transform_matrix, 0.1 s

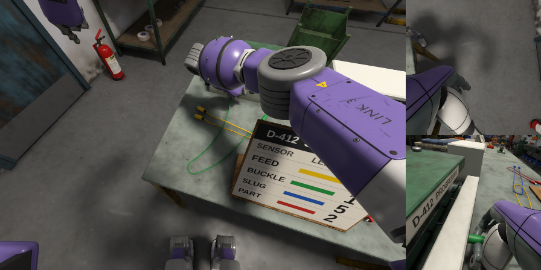R 620 -123 34, 39 -19 -90, -45 -90 0, 0, tips 12 38 102, 18 59 108, 6 46 63, -10 43 56. L 591 315 320, 80 31 -51, 57 -13 81, 72, tips 15 12 123, 15 -106 124, 6 -43 74, -10 -40 66. Base. Head 0 59. Camera 148 0 489, 52 0 -86, 0 -100 0
right matrix: 0.808 -0.445 0.386 0.620 -0.401 -0.895 -0.194 -0.123 0.432 0.002 -0.902 0.034; gripper: 0.000; thumb: 0.012 0.038 0.102; index: 0.018 0.059 0.108; middle: 0.006 0.046 0.063; ring: -0.010 0.043 0.056
left matrix: -0.191 0.566 0.802 0.591 0.941 -0.127 0.313 0.315 0.279 0.815 -0.508 0.320; gripper: 0.072; thumb: 0.015 0.012 0.123; index: 0.015 -0.106 0.124; middle: 0.006 -0.043 0.074; ring: -0.010 -0.040 0.066
base: 0.000 0.000 0.000
head: 0.001 1.031

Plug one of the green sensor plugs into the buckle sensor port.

right matrix: 0.809 -0.440 0.391 0.627 -0.395 -0.898 -0.192 -0.125 0.435 0.001 -0.900 0.036; thumb: 0.018 0.051 0.096; index: 0.022 0.041 0.096
left matrix: -0.190 0.568 0.801 0.593 0.941 -0.127 0.313 0.315 0.280 0.813 -0.510 0.319; index: 0.016 -0.106 0.124; ring: -0.010 -0.041 0.066
